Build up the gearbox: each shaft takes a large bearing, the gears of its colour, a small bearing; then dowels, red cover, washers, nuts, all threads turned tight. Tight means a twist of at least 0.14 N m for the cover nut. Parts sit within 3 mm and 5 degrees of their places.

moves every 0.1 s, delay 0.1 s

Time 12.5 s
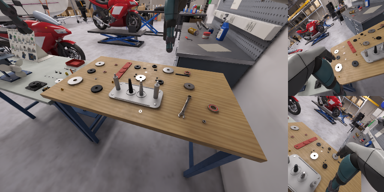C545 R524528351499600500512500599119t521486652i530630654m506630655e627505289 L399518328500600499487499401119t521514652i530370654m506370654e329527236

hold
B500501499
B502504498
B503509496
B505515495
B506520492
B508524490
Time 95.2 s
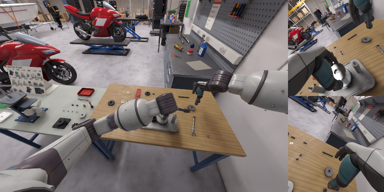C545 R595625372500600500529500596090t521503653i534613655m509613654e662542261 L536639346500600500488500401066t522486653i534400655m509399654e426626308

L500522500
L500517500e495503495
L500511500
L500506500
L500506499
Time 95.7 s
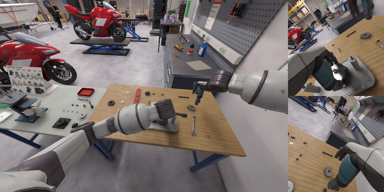C545 R595624372500600500529500596090t521503653i534613655m509613654e662542261 L536648346500600500488500401066t522486653i534400655m509399654e423629305

L500507500
L500506500
L500504500
hold
hold
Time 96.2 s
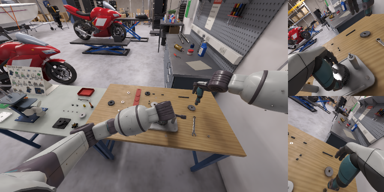C545 R595625372500600500529500596090t521503653i534613655m509613654e662542261 L536651346500600500488500401066t522486653i534400655m509399654e423630304

hold
L500501500t501481498i499509499m500509498
Lt500494500i500503500m500503500
Lt500501500i500499500m500499500
hold
Li500499500m500499500
Lt500501500i500499500
Lt500503500i500497500m500497500
Lt500506500i500494500m500493500
Lt500506500i500494500m500493500
Lt500503500m500496500
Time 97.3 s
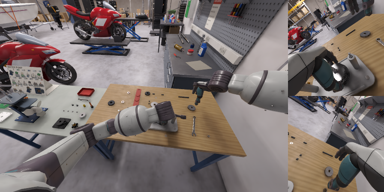C545 R595625372500600500529500596090t521503653i534613655m509613654e662542261 L536651346500600500488500401076t522491653i534395655m509394655e423630304

Li499498500
hold
hold
R491503506t500503500i500496500m500496500 L500487500t500497500i500503500m500504500
R481506512500499500500t500507500i500493500m500493500 L499473500t500495500i500504500m500505500
R468510521500497500500t500510500i500491500m500490500e483502533 L497456502i500504500m500505500e506486517
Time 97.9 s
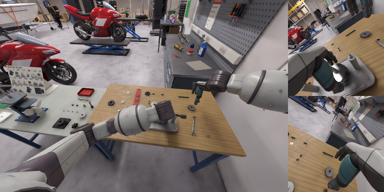C545 R593625373500600500529500596086t521504653i533611655m509611654e661542262 L536648347500600500488500401080t522492653i533392655m509392655e423630304

R461513526500496500500t500511500i500490500m500490500e478502540 L491451504t500496500i500504500m500505500e503482519
R455514529500496500500t500509500i500495500m500495500e473504544 L476457511500498500500t500496500i500504500e489482515
R455515529500496500500t500503500i500495500m500495500e471507544 L459471518500497500500t500498500i500501500m500501500e472485505
R454515529500496500500t500502500e469509542 L447487523499496500500t500491500i500504500m500505499e458489496
R454514529501497500500t501503500i500497500e467509540 L444494525499496500500t500499500i500501500m500501500e453489491
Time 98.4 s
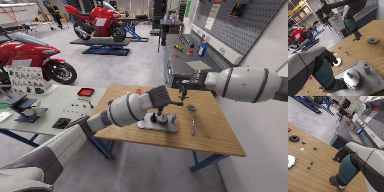C545 R573632386500600499523501597062t521516653i533599655m509599654e650544281 L524630351500600500490500400069t522487653i533397655m509398655e419623310

R454514529501497500500t500499500i500499500e466510539 L444499525500496500500t500495500i500504500m500503500e452489487
R455514529501496500500t500502500i500499500m500499500e464510537 L444501525500496500500t500503500i500499500m500498500e452489485
R455514530501496500500t499500500i500501500m501500500e463511535 L445503524500496500500e454488483
R455515529501496500500t500501500e461511533 L445505524500496500500e456487481
R454515529501496500500e460512531 L445509524500496500500e457488479
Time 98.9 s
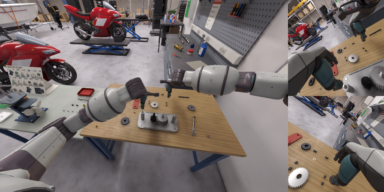C545 R551639401500600499517501599059t521518653i533598655m509598654e633549301 L497630364500600500497500400066t522485653i533399655m509399654e396617304

R454515529501496500500e459512529 L445514524500496500500e459489477
R455515529501496500500m499500500e457513528 L446518524501496500500e462489476
R455514529501496500500e456513525 L447519524501496500500e465489476
R455514529501496500500e454513523 L447518524501496500500e468488477
R455516529501496500500e453515522 L447520523500496500500e471488479
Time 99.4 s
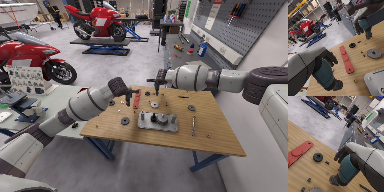C545 R528646415500600499510501600059t521518653i533599655m509598654e611555316 L470638376500600500504500400067t522485653i533398655m509398654e376612293

R459516527501497500500e455514518 L447519523500496500500e473488480
R464517523501497500500e459515514 L447520523500496500500e476488481
R475516517e470513509 L447518524501496500500e479488482
R486514511e481511504 L448519523501496500500e482489484
R496510504 L451520521501496500500e485491486
